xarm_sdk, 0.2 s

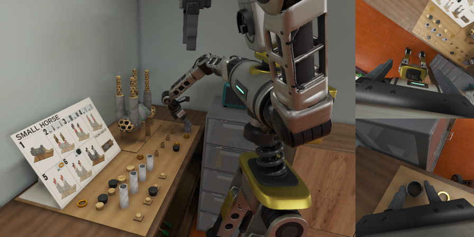R 192 -624 56, -59 -18 -79, -30 95 0, 48. L 274 56 582, 0 0 -100, 0 -100 0, 110. Base. Camera 333 674 648, -6 -92 -40, -100 5 3
right.set_servo_cartesian([191.7, -624.3, 55.8, 179.9, -38.1, -162.6])
right.set_gripper_position(368)
left.set_servo_cartesian([273.8, 55.8, 582.0, 179.9, 0.0, 0.0])
left.set_gripper_position(850)
base.move(0.0, 0.0, 0.0)

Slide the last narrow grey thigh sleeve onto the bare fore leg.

right.set_servo_cartesian([191.9, -624.1, 47.5, 180.0, -37.8, -162.5])
right.set_gripper_position(357)
left.set_servo_cartesian([273.8, 55.8, 581.9, 179.9, 0.0, 0.0])
